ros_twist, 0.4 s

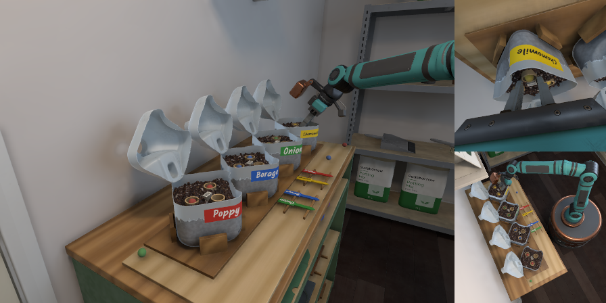R 770 -148 133, 54 19 -82, -33 95 0, 29. Camera 124 787 436, 73 -59 -36, -64 -77 -2

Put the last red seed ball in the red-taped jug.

twist: {linear: {x: -0.009, y: -0.015, z: 0.026}, angular: {x: 0.00, y: 0.00, z: 0.00}}
gripper: {position: 0.029}
